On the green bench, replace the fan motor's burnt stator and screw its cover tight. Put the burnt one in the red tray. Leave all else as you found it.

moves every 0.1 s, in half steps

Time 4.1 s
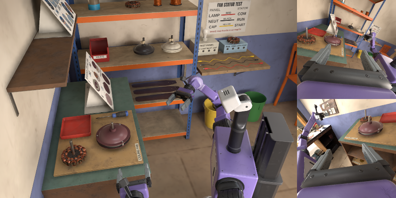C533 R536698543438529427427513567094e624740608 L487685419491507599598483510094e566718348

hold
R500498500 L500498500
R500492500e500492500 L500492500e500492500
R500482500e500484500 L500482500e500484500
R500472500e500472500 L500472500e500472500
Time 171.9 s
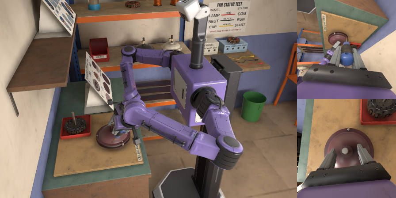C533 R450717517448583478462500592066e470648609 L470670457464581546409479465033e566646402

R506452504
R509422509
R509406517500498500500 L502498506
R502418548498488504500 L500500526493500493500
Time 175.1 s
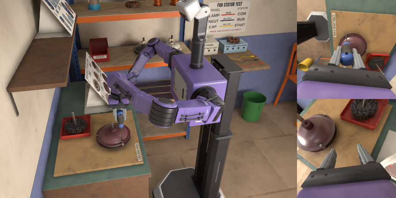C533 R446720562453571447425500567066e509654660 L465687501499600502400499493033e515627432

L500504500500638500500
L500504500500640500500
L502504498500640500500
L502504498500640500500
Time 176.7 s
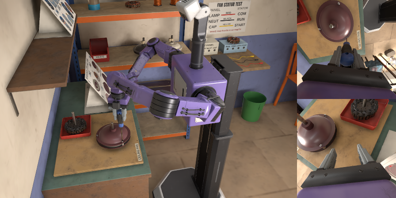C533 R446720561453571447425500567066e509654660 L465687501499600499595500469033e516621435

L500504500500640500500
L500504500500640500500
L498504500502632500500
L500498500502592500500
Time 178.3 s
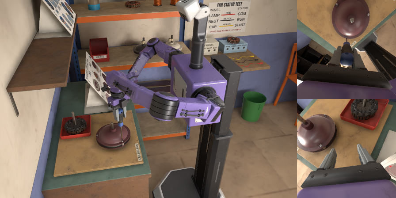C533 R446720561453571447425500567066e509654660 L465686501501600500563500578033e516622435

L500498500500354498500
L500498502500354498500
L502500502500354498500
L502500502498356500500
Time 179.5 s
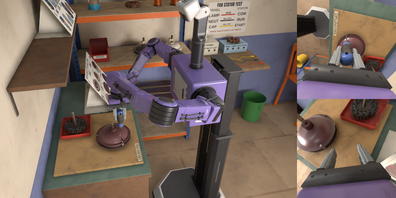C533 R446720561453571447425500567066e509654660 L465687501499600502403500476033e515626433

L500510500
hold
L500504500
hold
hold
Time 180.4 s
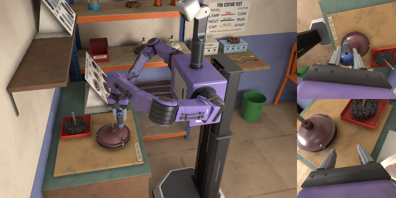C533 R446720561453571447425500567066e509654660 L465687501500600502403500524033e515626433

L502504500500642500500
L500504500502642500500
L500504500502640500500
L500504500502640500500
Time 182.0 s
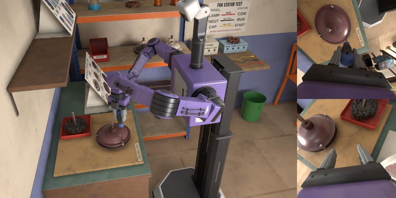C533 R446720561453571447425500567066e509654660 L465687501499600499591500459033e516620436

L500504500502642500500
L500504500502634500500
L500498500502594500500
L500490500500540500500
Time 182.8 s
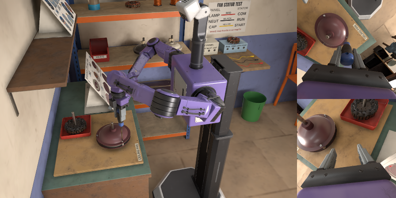C533 R446720561453571447425500567066e509654660 L465686501499600499578500437033e517619435

L500500500500356498500
L500500500498354500500
L500500500498354500500
L502500500500354500500
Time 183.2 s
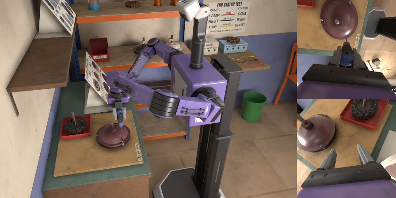C533 R446720561453571447425500567066e509654660 L465686501501600499598500522033e516620436

L502500500500356500500
L502498500500356500500e497512494
L502498500498356500500
L502500500500354500500
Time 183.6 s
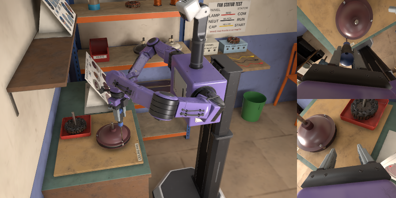C533 R446720561453571447425500567066e509654660 L465686501501600500545500589033e515621435

L502500500500354500500
L500500502500354500500
L500498502500354498500
L500500502500354498500
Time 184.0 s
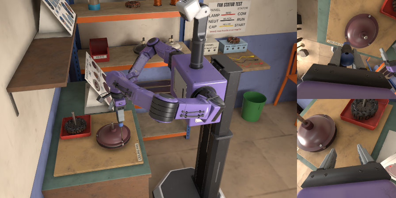C533 R446720561453571447425500567066e509654660 L465686501501600501457499591033e515623434

L500500500500354498500
L500500500498356498500
L500498500498356500500
L498500500500360500500
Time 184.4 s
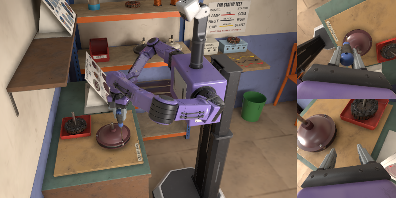C533 R446720561453571447425500567066e509654660 L465686501500600502403500524033e515624433

L498504500500380500500
L500508500500406498500
L500510500500444500500
L500510500500474500500
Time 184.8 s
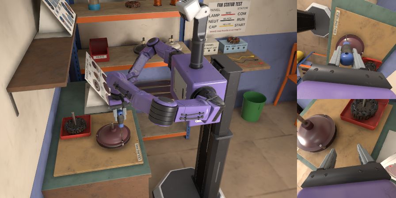C533 R446720561453571447425500567066e509654660 L465687501499600502404500471033e515626433

hold
hold
hold
L500504500502548500500
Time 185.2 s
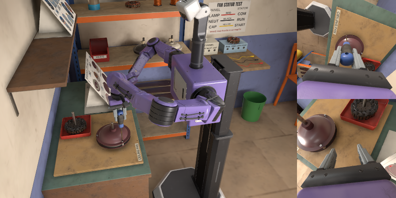C533 R446720561453571447425500567066e509654660 L465688501499600502405500470033e515626433

L502504500502596500500
L502504500502632500500
L502504500500640500500
L502504500500642500500
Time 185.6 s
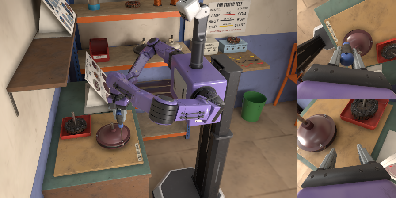C533 R446720561453571447425500567066e509654660 L465688501500600502410500544033e515625433

L502504500500642500500
L500504500502640500500
L500504498502640500500
L500504498502640500500
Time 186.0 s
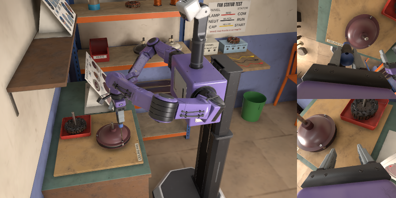C533 R446720561453571447425500567066e509654660 L465688501502600501464500593033e515623434

L500504500502642502500
L500504500500642502500
L500504500502642500500
L500504500502642500500
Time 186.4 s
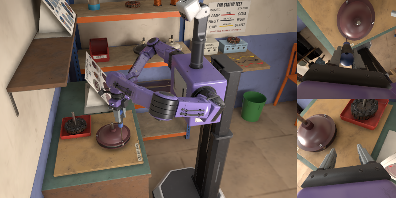C533 R446720561453571447425500567066e509654660 L465688501501600499557500582033e515622435

L500504500502642500500
L500504500502642500500
L500504500502640500500
L500504500502640500500
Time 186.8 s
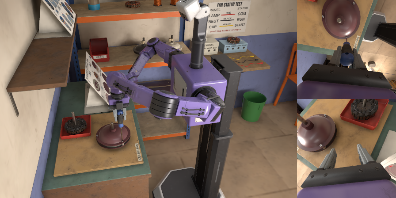C533 R446720561453571447425500567066e509654660 L465688501500600499599500511033e515621435

L500504500502640500500
L500504500500642500500
L500504500500642500500
L498504500500642500500
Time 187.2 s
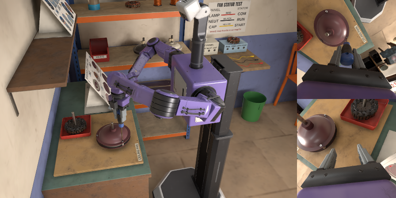C533 R446720561453571447425500567066e509654660 L465688501499600499574500432033e516620435

L498504500500634500500
L498498500500594500500
L500490500500540500500
L500488500500464500500
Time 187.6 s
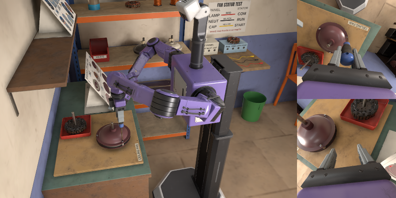C533 R446720561453571447425500567066e509654660 L465687501499600500533500406033e516619435

L502490500500404500500
L502496500500368500500
L502500500500358500500
L500500498500356500500
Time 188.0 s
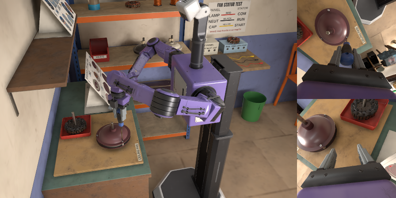C533 R446720561453571447425500567066e509654660 L465686501499600499590500456033e516619436

L502500498500354500500
L502500500500354500500
L502500500500354498500
L500500500500356498500
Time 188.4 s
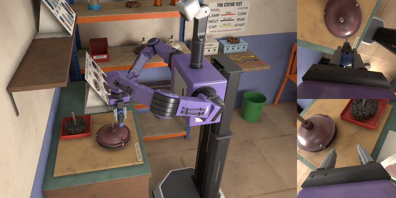C533 R446720561453571447425500567066e509654660 L465686501501600499590500543033e516620435

L500498500500356500500
L502500502498356500500
L502500502498354500500
L502500502500354498500
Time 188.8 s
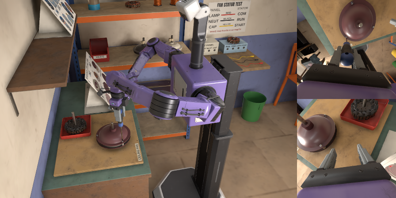C533 R446720561453571447425500567066e509654660 L465686501501600500523500597033e516621435

L500498500500354500500e499516492
L500498500500354500500
L500500500500354500500
L500500502500356498500
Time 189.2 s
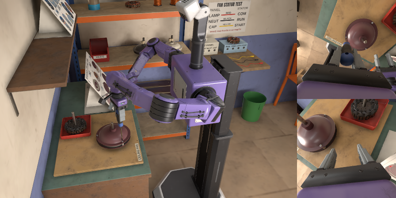C533 R446720561453571447425500567066e509654660 L465686501500600502438499579033e516623434

L500500502500356498500
L500498500500356498500
L498500500500358500500
L500504500500378500500
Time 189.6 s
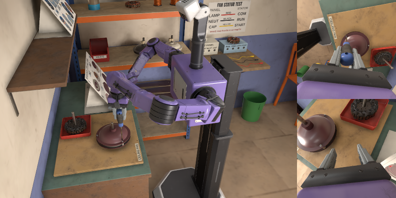C533 R446720561453571447425500567066e509654660 L465686501499600502400499503033e515625433

L500508500500406498500
L500510500500446498500
L500510500
L500508500500494500500
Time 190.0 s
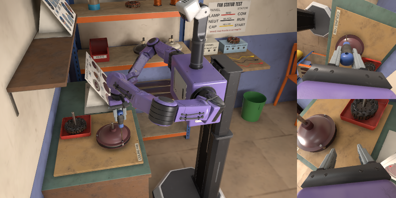C533 R446720561453571447425500567066e509654660 L465688501499600502404500470033e515626433

hold
L500504500
hold
hold
L500504500500548500500
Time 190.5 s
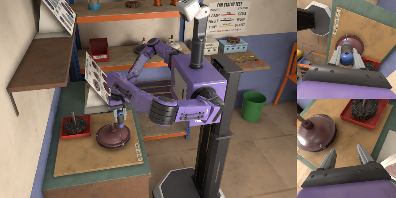C533 R446720561453571447425500567066e509654660 L465688501499600502405500470033e515626433

L502504500502596500500
L502504500502632500500
L502504500502640500500
L502504500500642500500
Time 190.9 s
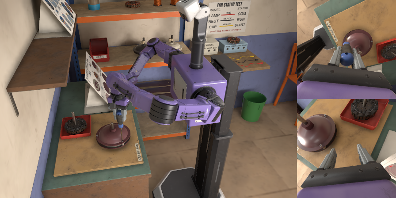C533 R446720561453571447425500567066e509654660 L465688501500600502410500544033e515625433

L502504500500642500500
L500504500500640500500
L500504498502640500500
L500504498502642500500
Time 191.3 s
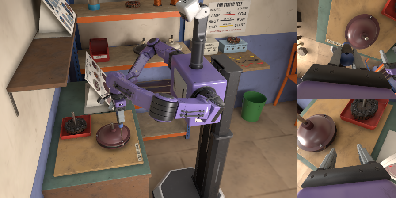C533 R446720561453571447425500567066e509654660 L465688501502600500474500597033e515623434

L500504498502642500500
L500504500502642500500
L500504500502640500500
L500504500502640500500
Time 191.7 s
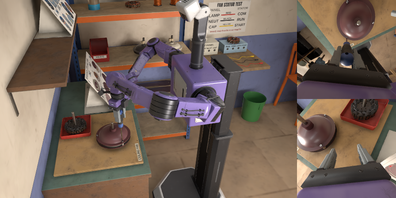C533 R446720561453571447425500567066e509654660 L465688501501600499556500583033e515622435

L500504500502642500500
L500504500502642500500
L500504500502642500500
L500504500502642500500
